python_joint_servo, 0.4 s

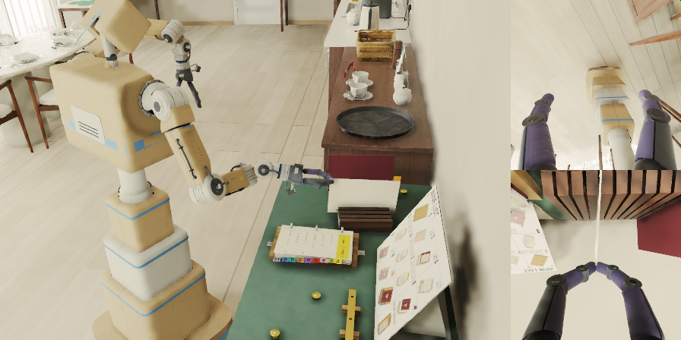R joints -6 28 -9 95 57 -32 -66, 407 -617 161, 60 -77 -21, 80 60 7, 0, tips 0 -6 145, 0 6 145. L joints 116 8 -103 88 -82 25 -100, 394 111 304, 0 0 -100, 0 -100 0, 126, tips 0 75 146, 0 -74 147. Torso joints 584. Base. Camera -790 -1430 1007, 63 61 -48, 68 -73 -6
right.servo_j([-0.106, 0.486, -0.161, 1.659, 0.992, -0.556, -1.152])
right.gripper.move(0.000)
right.move_thumb(0.000, -0.006, 0.145)
right.move_index(0.000, 0.006, 0.145)
left.servo_j([2.024, 0.137, -1.795, 1.543, -1.425, 0.445, -1.753])
left.gripper.move(0.126)
left.move_thumb(0.000, 0.075, 0.146)
left.move_index(0.000, -0.074, 0.147)
torso.move(0.584)
base.move(0.000, 0.000, 0.000)

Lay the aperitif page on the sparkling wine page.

right.servo_j([-0.091, 0.477, -0.191, 1.669, 1.125, -0.359, -1.227])
right.move_thumb(0.000, 0.016, 0.132)
right.move_index(0.000, -0.026, 0.123)
